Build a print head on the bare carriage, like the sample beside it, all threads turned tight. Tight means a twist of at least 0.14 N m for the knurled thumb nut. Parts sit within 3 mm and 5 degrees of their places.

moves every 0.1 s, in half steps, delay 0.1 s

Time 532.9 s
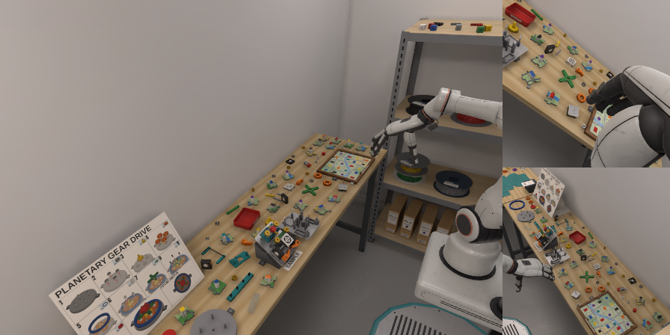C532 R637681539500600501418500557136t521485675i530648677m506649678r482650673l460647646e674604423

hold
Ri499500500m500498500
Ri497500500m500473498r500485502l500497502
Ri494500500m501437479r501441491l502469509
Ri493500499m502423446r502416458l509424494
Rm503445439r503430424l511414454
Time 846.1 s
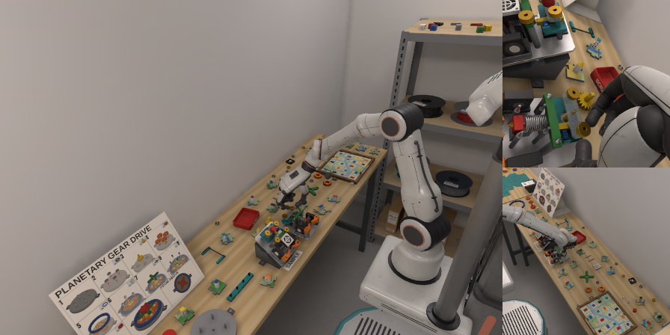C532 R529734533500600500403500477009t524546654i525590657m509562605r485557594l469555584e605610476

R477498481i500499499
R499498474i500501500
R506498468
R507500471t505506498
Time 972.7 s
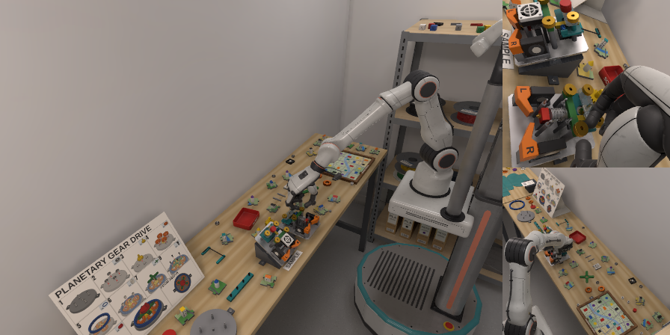C532 R536732527501600500403501478008t525546655i525587656m509562605r486557594l470555585e652610548

R487498478t500499500i500501500
R502498473t502503499
R507500471t505506499
R517500477t507509498
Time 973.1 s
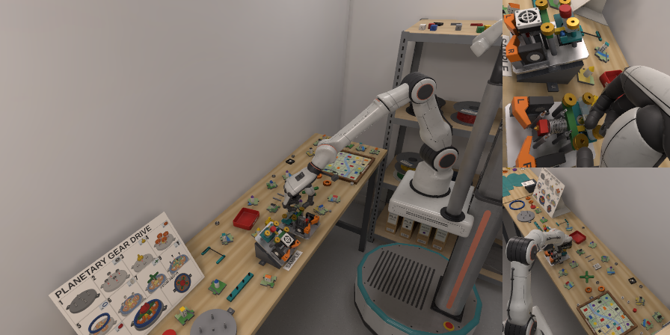C532 R536732523501600500403501477017t520537656i525588656m509562605r486557594l470555585e652611547

R535500492t507512497
R536498511t504510497
R517496523t500502499
R500498528t498498501i500499500
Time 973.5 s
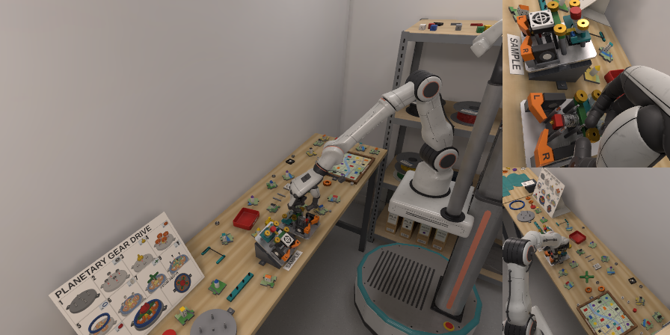C532 R540732522500600500403500477006t527549653i525591657m509562605r486557594l470555585e656609547

R496500533t498496501
R489500524i500495499
R470500506i500494498
R468498488t499499500i500497499
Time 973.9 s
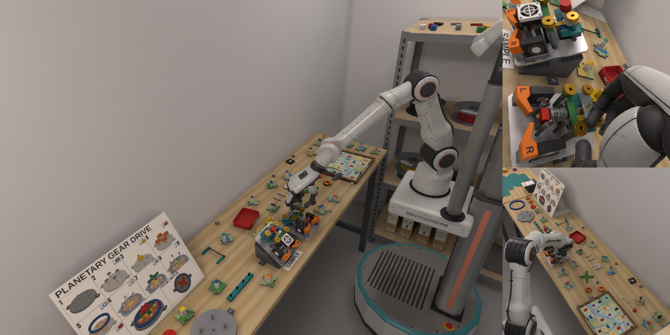C532 R536732527501600500403501478008t525545654i525587656m509562605r486557594l470555585e652610548

R487498478i500501500
R502498473t501504499
R507500471
R517500477t507509499
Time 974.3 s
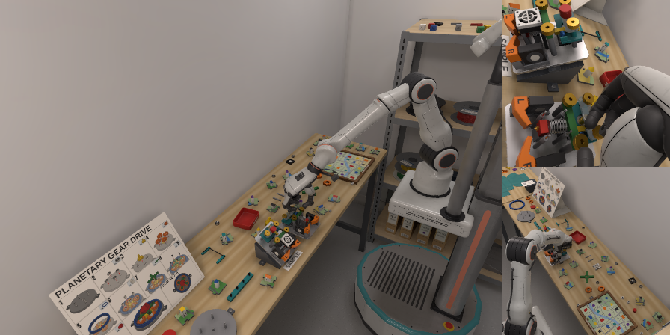C532 R536732523501600500403501477016t519537656i525588656m509562605r486557594l470555585e652611547

R535502492t508512498
R536500511t505510498
R517498523t501502499
R500498528t498497500
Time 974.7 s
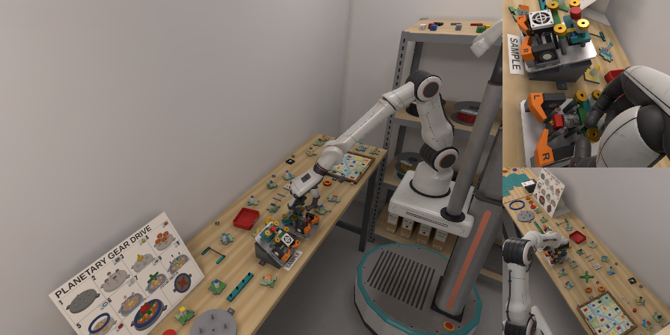C532 R540732523500600500403500477006t527549654i525591657m509562605r486557594l470555585e656609547

R497500531t497496501
R489498524i500495499
R470498506i500494499
R467500490i500497499
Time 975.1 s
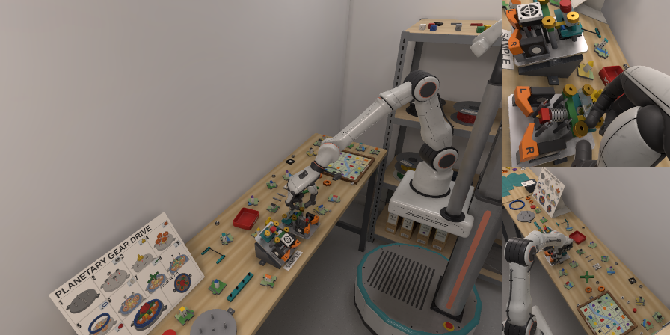C532 R536732527500600500403500478008t524545655i525588657m509562605r486557594l470555585e653610548

R486500480i500500499
R503498474i500502501
R507500469t505506499
R518502475t508508498
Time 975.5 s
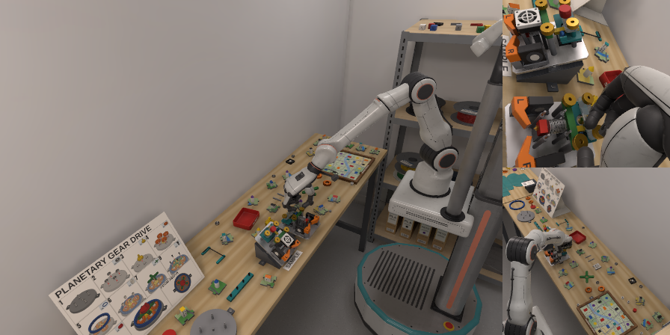C532 R536732523501600500403501477016t519537656i525588657m509562605r486557594l470555585e652611547

R535502492t508511497
R536500513t504509498
R517496523t500501500
R500498528t498498501
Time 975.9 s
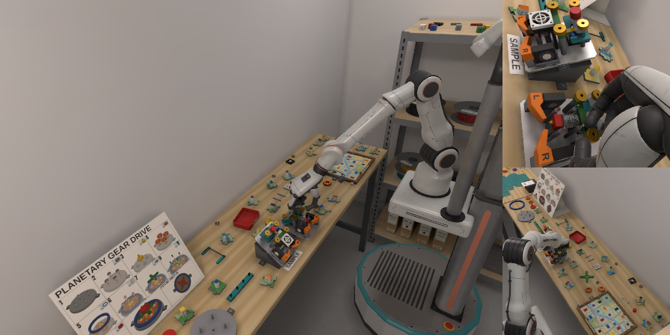C532 R540732523500600500403500477007t527548654i525591658m509562605r486557594l470555585e656609547

R497500531
R490500522t498498500i500495498
R470500506t499499500i500495498
R467498490
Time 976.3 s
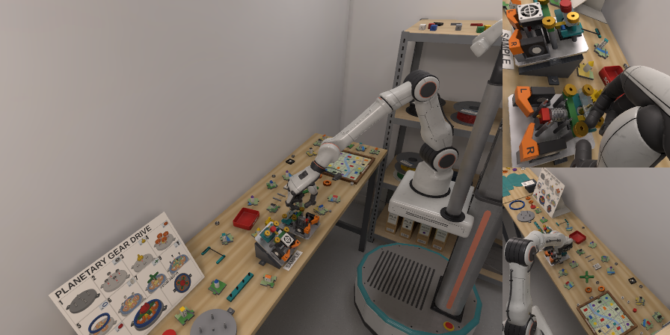C532 R536732527501600500403501478008t524546654i525588656m509562605r486557594l470555585e652610548

R486498480i499500500
R501496475i499503501
R507500471t504506499
R518500475t506509498i500501500
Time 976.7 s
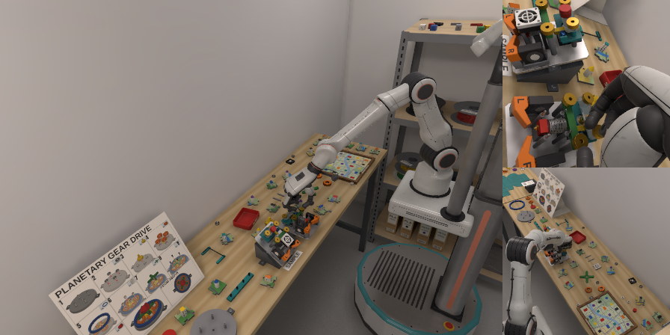C532 R536732523501600500403501477016t520537656i525588656m509562605r486557594l470555585e652611547

R535500492t507511497
R537500505t504509497
R523498507t501502499
Rt499498501
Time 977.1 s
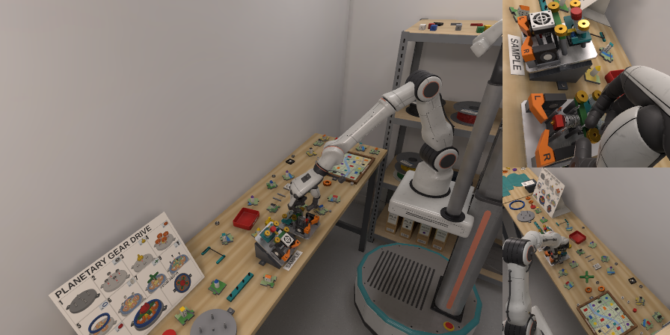C532 R541732521500600500403500477006t527549653i525590657m509562605r486557594l470555585e656609547

Rt498496501
Rt498497501i500497499
R501500509
R499500519i500496499
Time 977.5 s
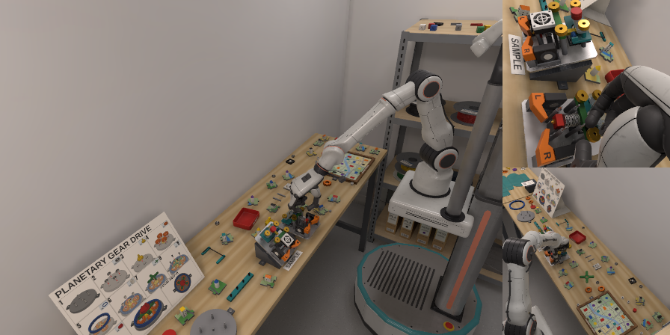C532 R541732522500600500403500477010t525545654i525590657m509562605r486557594l470555585e656609547

R497498526
R498498533i500495499
R489500524i501493498
R470500506
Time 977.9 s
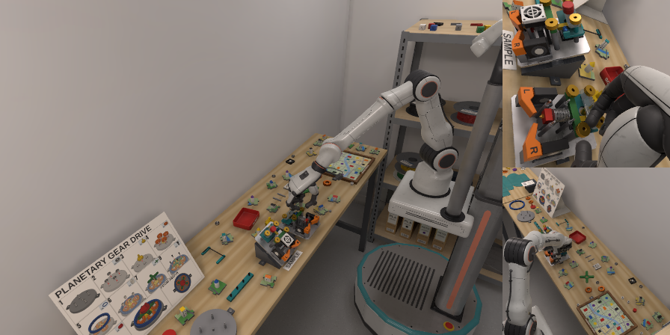C532 R539732527500600500403500478009t524545655i525588657m509562605r486557594l470555585e654609548

R468500488
R487500478i500501500
R503498474i500503501
R507500471t505506499
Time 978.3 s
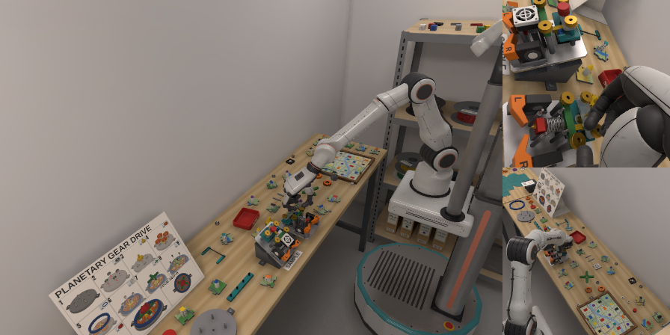C532 R535732524501600500403501477014t519539656i525586656m509562605r486557594l470555585e651611547

R519500477t507509498
R535502492t507512497
R534500511t504509498
R518498522t500501500
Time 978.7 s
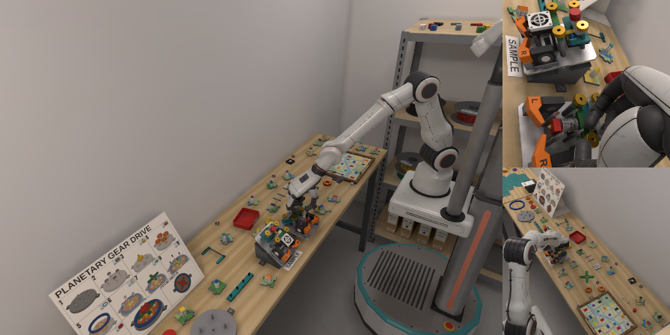C532 R540732522500600500403500477006t526548654i525589657m509562605r486557594l470555585e655609547

R500496528t498497501i499500500
R496500533i499497499
R489500524
R470500506i501495498
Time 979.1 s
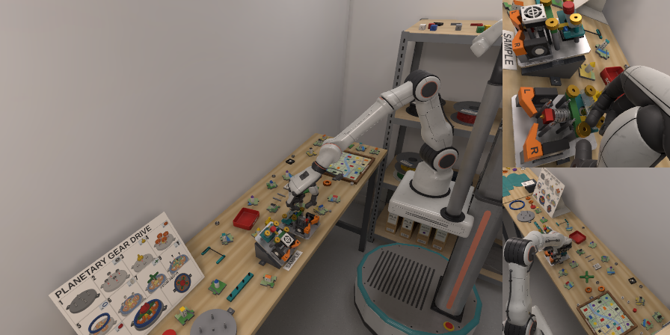C532 R539732527500600500403500477009t525546655i525590657m509562605r486557594l470555585e654609548

R467498490
R486498480i500501500
R503498474
R507500471t504506499
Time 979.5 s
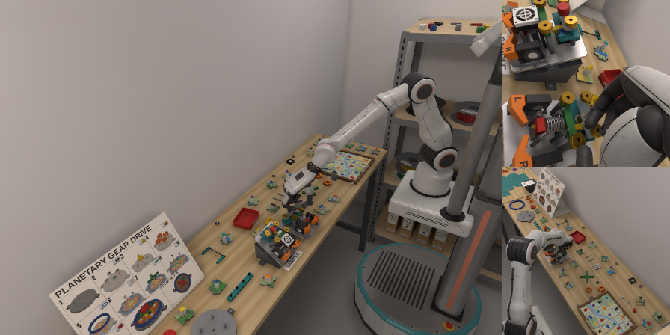C532 R535732524501600500403501477015t519539656i525588656m509562605r486557594l470555585e651611547

R517500477t507508498
R536502490t508511498
R535502509t506510498
R518498522t501502500
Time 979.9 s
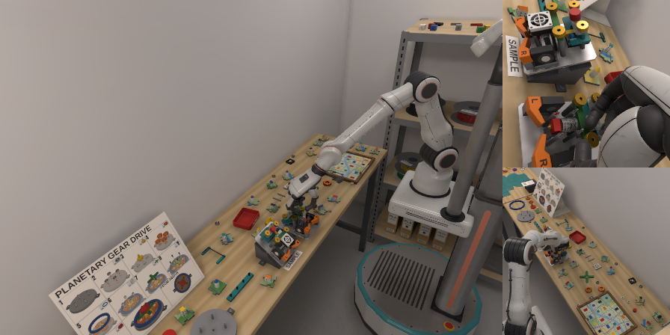C532 R540732522500600500403500477006t527548654i525589656m509562605r486557594l470555585e655609547

R500496528t498498500
R496498535t497496501
R488500526i500495499
R470500506
